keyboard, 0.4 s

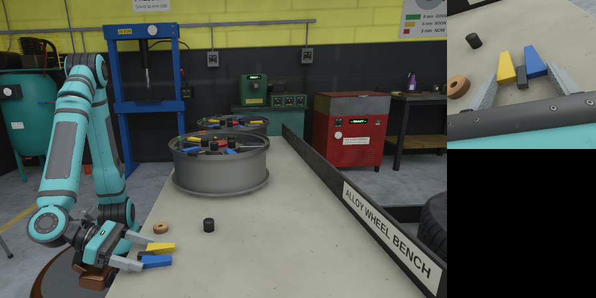R -210 420 545, 94 35 -2, -2 0 -100, 80. Base. Camera 435, -1 28 96, 100 3 0

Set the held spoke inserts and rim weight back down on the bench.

> z12
